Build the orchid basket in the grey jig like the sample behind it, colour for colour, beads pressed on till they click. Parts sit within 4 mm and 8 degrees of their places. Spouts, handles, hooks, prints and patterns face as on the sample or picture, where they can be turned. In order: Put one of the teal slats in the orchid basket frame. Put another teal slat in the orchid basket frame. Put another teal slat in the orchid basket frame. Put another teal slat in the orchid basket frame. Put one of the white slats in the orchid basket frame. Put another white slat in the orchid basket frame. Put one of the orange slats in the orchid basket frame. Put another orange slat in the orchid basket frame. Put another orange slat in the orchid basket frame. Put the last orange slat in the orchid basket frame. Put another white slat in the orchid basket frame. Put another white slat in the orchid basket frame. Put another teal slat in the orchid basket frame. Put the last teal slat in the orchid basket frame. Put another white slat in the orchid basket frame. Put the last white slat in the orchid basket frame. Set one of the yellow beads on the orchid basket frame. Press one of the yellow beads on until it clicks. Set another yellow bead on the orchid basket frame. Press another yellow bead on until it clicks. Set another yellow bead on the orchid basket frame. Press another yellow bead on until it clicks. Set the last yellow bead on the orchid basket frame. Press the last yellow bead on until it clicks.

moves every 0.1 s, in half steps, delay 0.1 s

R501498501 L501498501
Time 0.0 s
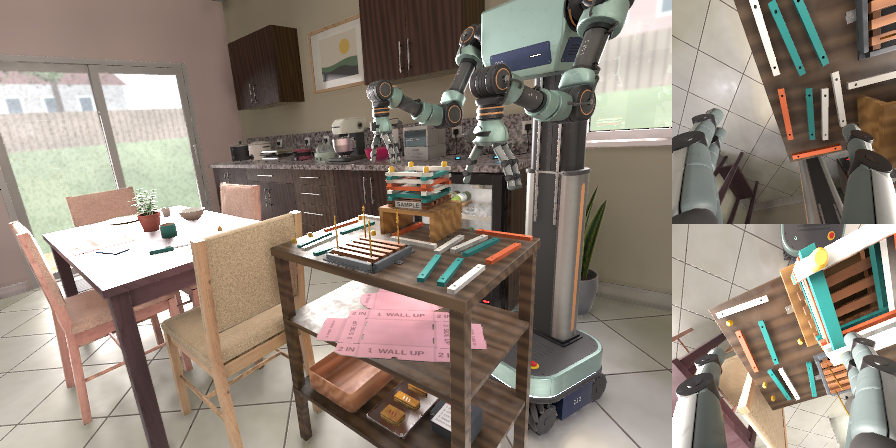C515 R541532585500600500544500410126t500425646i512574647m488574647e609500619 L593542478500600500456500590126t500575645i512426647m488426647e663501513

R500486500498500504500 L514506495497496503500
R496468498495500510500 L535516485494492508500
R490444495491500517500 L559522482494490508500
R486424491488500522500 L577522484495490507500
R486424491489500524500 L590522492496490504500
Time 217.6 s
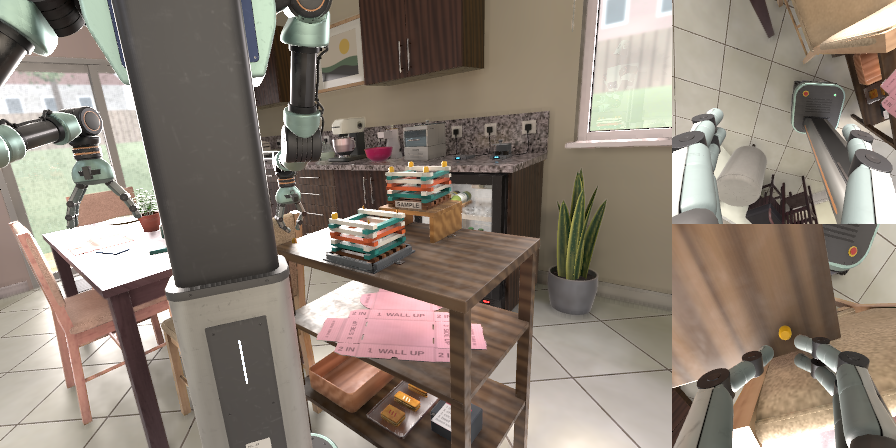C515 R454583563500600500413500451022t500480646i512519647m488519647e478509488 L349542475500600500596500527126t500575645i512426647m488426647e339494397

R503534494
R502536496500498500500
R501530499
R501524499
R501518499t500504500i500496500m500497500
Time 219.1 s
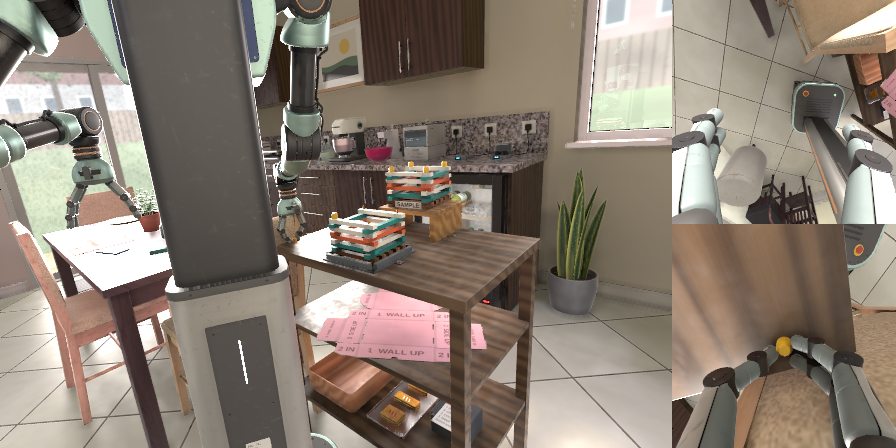C515 R454593562500600500414500449011t500486645i512515647m488513646e477508491 L349542475500600500596500527126t500575645i512426647m488426647e339494397

Rt500504499
Rm500498500
Rt500503500i500494499
hold
R503486497
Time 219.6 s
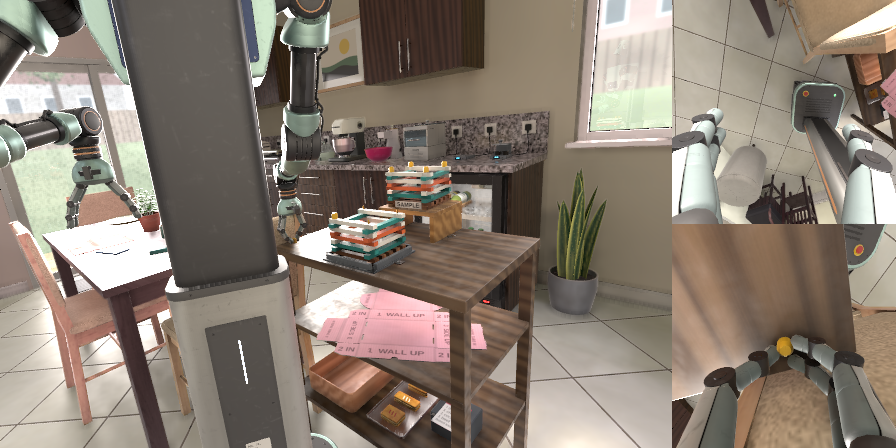C515 R454593562500600500414500449009t500487645i512515647m488511645e477508491 L349542475500600500596500527126t500575645i512426647m488426647e339494397

R504464496
R522442491
R549430483
R573428477
R583436473
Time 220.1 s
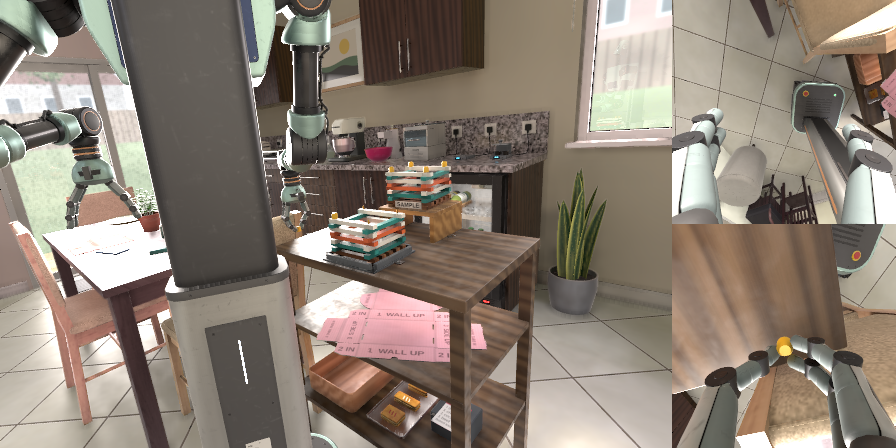C515 R461580560500600501414500449009t500487646i512515647m488511645e481510485 L349542475500600500596500527126t500575645i512426647m488426647e339494397

R589442470
R594446469
R592452468
R592456465
R593462459
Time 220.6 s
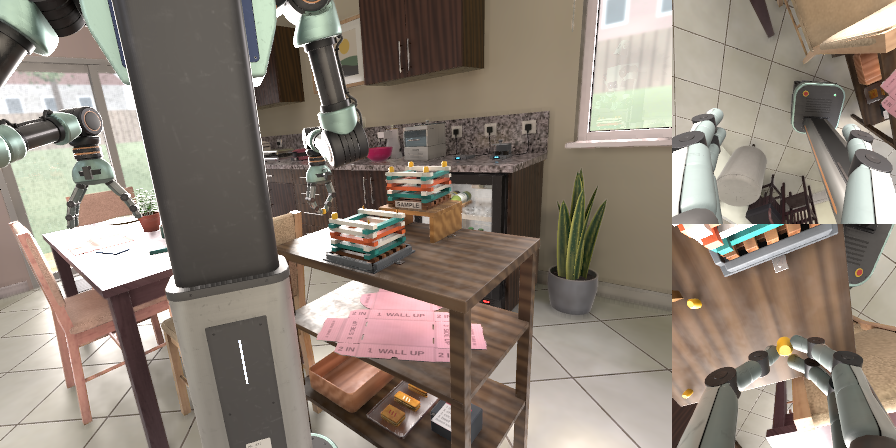C515 R486565552500600501414500449009t500487646i512515647m488511645e505511476 L349542475500600500596500527126t500575645i512426647m488426647e339494397

R593468453
R590474448500502500500
R589478446
R575484451
R556490463
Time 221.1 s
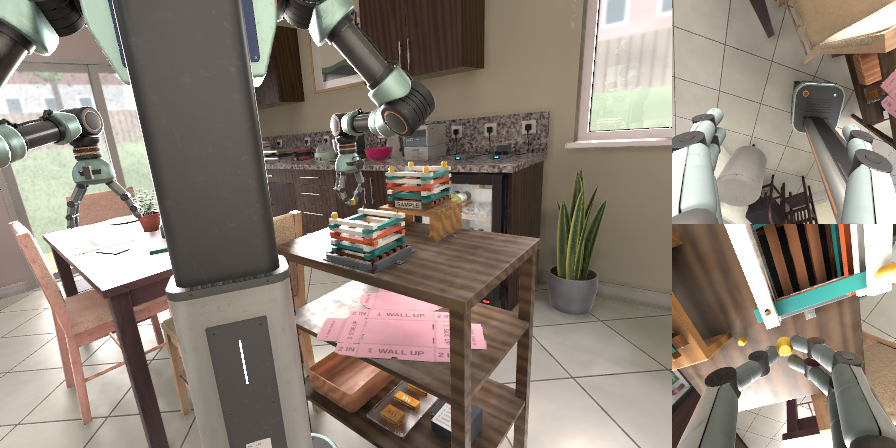C515 R510557539500600501413501450009t500487646i512515647m488511645e542495468 L349542475500600500596500527126t500575645i512426647m488426647e339494397

R535494476499500501500
R516496488
hold
hold
hold
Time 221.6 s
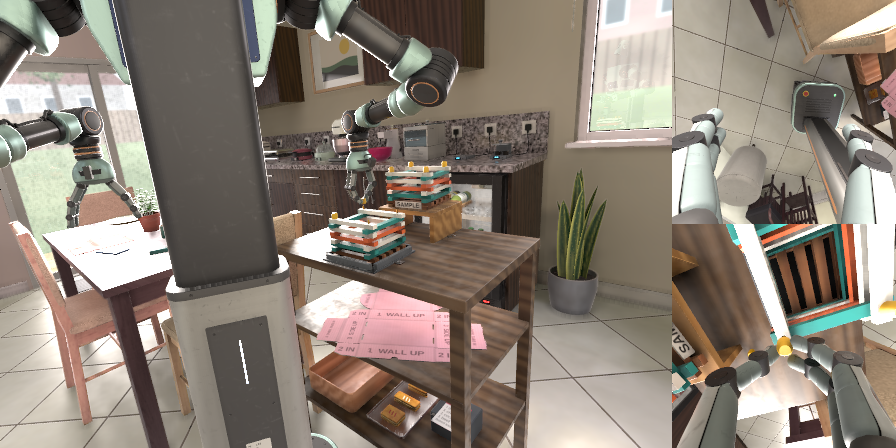C515 R516557534500600500413500450009t500487646i512515647m488511645e557479468 L349542475500600500596500527126t500575645i512426647m488426647e339494397

R500502500
R499504501
R499506501
R500510500
R501510499
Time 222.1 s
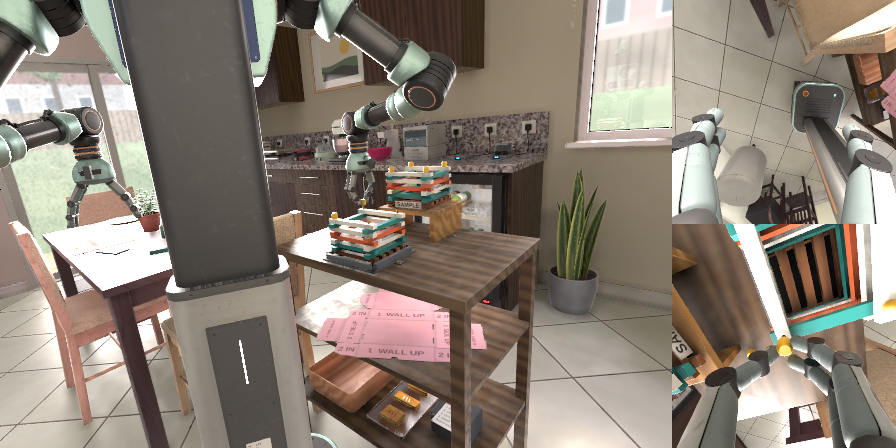C515 R516558535500600500413500450009t500487646i512515647m488511645e555481468 L349542475500600500596500527126t500575645i512426647m488426647e339494397

R500508497
R499506499
hold
R501500499
hold
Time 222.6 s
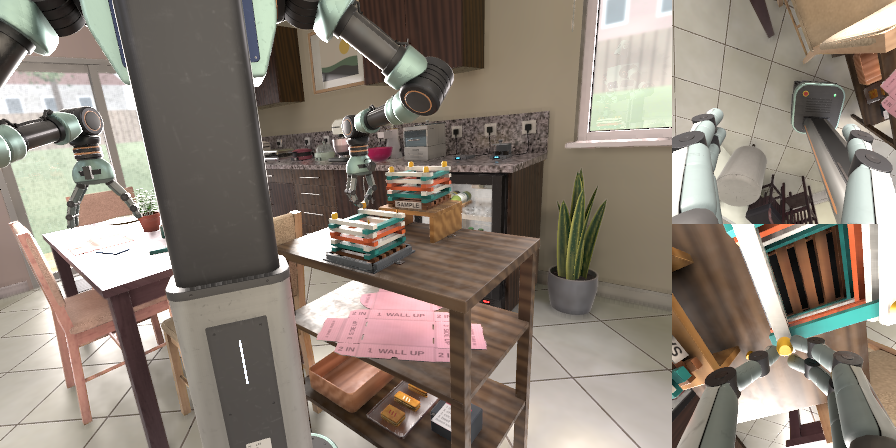C515 R516560535500600500413500450009t500487646i512515647m488511645e553484467 L349542475500600500596500527126t500575645i512426647m488426647e339494397

hold
R499500499500498500500t500502499i500497499
R499502499t500501500i500499500
Rt500499500i500501500m500502500
R500500497t500497500i500503500m500503500
